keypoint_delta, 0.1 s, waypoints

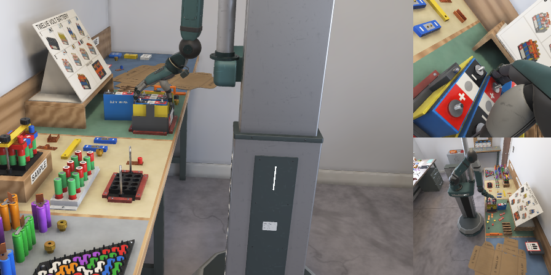R -164 518 1606, -3 99 13, -100 -4 4, 96, tips 15 -7 123, 22 114 118, 5 113 123. Base. Camera 1431, 1 37 93, 100 -4 0

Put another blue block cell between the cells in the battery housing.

R500501499495500502507502501t500536500i498474507m500475503 B500500500
